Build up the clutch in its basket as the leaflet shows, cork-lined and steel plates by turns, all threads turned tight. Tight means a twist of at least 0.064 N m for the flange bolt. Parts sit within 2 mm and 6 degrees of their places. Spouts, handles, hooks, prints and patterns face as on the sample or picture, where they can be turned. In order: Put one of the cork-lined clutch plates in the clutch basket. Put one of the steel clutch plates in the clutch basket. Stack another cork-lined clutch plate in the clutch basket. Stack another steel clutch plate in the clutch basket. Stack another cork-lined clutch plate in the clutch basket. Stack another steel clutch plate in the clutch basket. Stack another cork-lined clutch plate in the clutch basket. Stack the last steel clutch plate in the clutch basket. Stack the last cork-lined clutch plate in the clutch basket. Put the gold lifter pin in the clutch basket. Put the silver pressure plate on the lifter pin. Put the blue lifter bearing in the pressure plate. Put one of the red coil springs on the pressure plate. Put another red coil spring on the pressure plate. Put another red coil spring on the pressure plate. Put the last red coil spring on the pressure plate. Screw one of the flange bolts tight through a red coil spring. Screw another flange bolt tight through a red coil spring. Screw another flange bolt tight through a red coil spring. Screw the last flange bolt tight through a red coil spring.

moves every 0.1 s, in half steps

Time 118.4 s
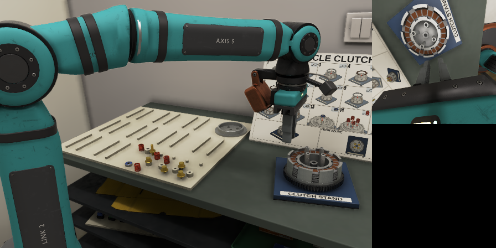C521 R554584432500600500447500415021

R358506559
R358506559
R356506557
R356506557
R356506557
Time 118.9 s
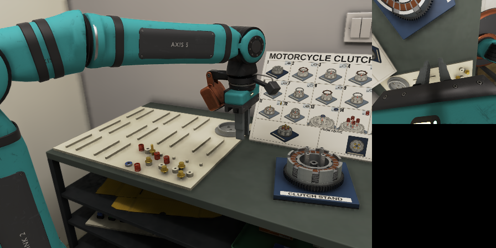C521 R527585443501600500447500415021

R356506560
R356506560
R356506560
R358508559
R356506557
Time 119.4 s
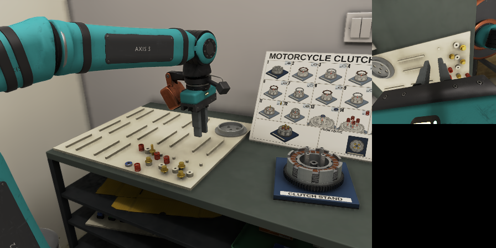C521 R501587455501600500447501415021

R358508559
R358508559
R359514558
R372524552
R390532543
